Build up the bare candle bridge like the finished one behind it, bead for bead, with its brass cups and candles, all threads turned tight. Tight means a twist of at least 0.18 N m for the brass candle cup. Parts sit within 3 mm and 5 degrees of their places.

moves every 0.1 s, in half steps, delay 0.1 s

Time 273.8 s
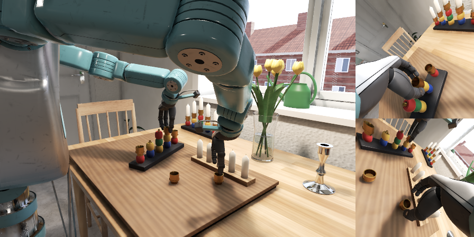C513 R531573412500600500504500600053t515513624i524580625m507581625e509490329 L489563477500600500547500412034t516477624i524429625m507429625e432502469

L500500500500510500500t499496500i500504500m500504500
L498500501500518500500t500495499i500502500
L498500501500530500500t501480494i499508498m499509497e487496536
L501500502500560500500t503469488i498513496m499514494
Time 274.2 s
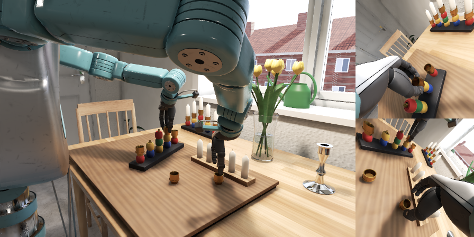C513 R531573411500600500504500600053t515513624i524580625m507581625e509490329 L489562476500600500540500408024t516473624i524434625m507434625e430502472

L501500502500590500500t502471489
L499500503500606500500t502470488i499513496m500516493e449482593
L500500504500608500500t502473490i499511497m500515494
L500500504498608501500t501476492i499509498m500513495
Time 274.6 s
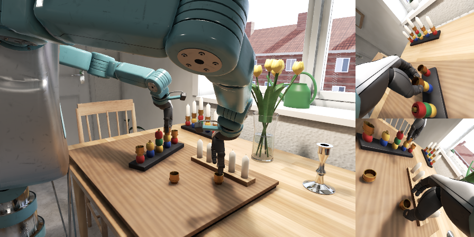C513 R531573411500600500504500600053t515513624i524580625m507581625e509490329 L489563476500600501493501400021t516471624i523436625m506434625e423500487

L502500503498610501500t501480493i499506498m500510496e437472577
L502500503500610500500t500484495i499504499m500508497
L501500502500610500500t500488497i499503499m500506498e442470555
L501500502498608501500t499490497i499502499m500505498
